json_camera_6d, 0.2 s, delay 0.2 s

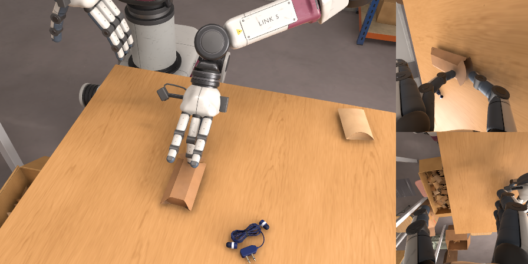R -214 -181 738, 0 68 73, 96 19 -18, 126, tips 0 -75 145, 23 74 147, 0 74 147, -23 74 147. L -9 47 793, -16 97 18, 21 -14 97, 24, tips 0 22 145, 23 -101 131, 0 -20 146, -23 -101 131. Camera 643, 0 -68 -73
{"right": {"position": [-0.214, -0.181, 0.738], "rotation": [0.266, -0.705, 0.658, 0.964, 0.193, -0.182], "gripper": 0.126, "thumb": [0.000, -0.075, 0.145], "index": [0.023, 0.074, 0.147], "middle": [0.000, 0.074, 0.147], "ring": [-0.023, 0.074, 0.147]}, "left": {"position": [-0.009, 0.047, 0.793], "rotation": [-0.966, -0.188, 0.178, 0.207, -0.142, 0.968], "gripper": 0.024, "thumb": [0.000, 0.022, 0.145], "index": [0.023, -0.101, 0.131], "middle": [0.000, -0.020, 0.146], "ring": [-0.023, -0.101, 0.131]}}

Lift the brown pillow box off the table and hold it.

{"right": {"position": [-0.214, -0.181, 0.738], "rotation": [0.266, -0.705, 0.657, 0.964, 0.193, -0.183], "gripper": 0.126, "thumb": [0.000, -0.075, 0.145], "index": [0.023, 0.074, 0.147], "middle": [0.000, 0.074, 0.147], "ring": [-0.023, 0.074, 0.147]}, "left": {"position": [-0.013, 0.057, 0.784], "rotation": [-0.966, -0.186, 0.179, 0.205, -0.136, 0.969], "gripper": 0.024, "thumb": [0.000, 0.022, 0.145], "index": [0.023, -0.103, 0.128], "middle": [0.000, -0.020, 0.146], "ring": [-0.023, -0.103, 0.129]}}
